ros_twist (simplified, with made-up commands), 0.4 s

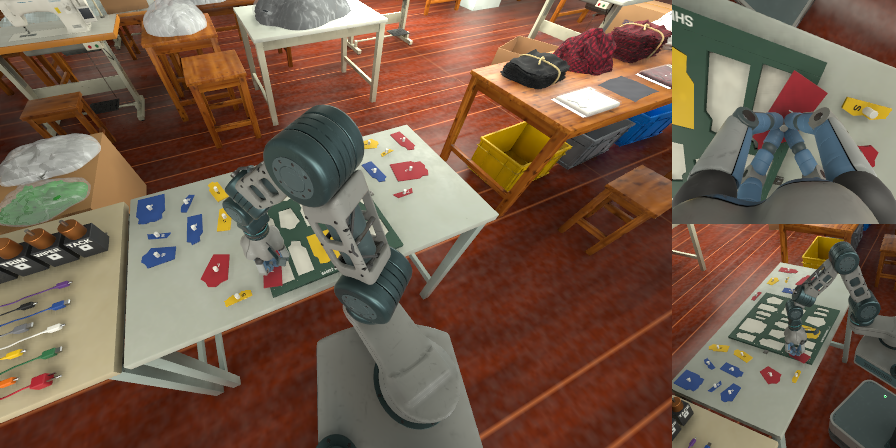R 387 328 38, 0 0 -100, 12 99 0, 9, tips 0 -15 157, 14 0 158, 0 13 158, -13 0 158. Base. Head -4 54. Camera 13 159 722, 59 -4 -81, -6 -100 0

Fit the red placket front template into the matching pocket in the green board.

twist: {linear: {x: 0.001, y: -0.002, z: 0.027}, angular: {x: 0.00, y: 0.00, z: 0.02}}
gripper: {position: 0.000}
thumb: {thumb_x: 0.000, thumb_y: 0.037, thumb_z: -0.022}
index: {index_x: -0.052, index_y: 0.000, index_z: -0.036}
middle: {middle_x: 0.000, middle_y: -0.053, middle_z: -0.038}
ring: {ring_x: 0.052, ring_y: 0.000, ring_z: -0.037}
cmd_vel: {linear: {x: 0.000, y: 0.000}, angular: {z: 0.000}}
head: {pan: 0.00, tilt: 0.00}
